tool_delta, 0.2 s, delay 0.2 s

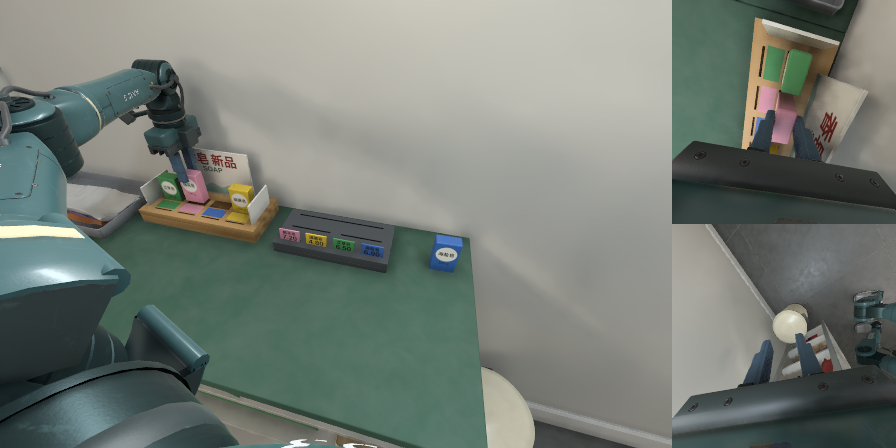R 457 302 98, 18 98 11, -60 20 -78, 32. L -346 371 624, -2 100 1, 26 0 97, 26. Base. Head 36 40. Camera 486, 0 64 76, 100 0 0

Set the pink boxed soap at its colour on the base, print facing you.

R500500500 L500500503499500500496 E499500
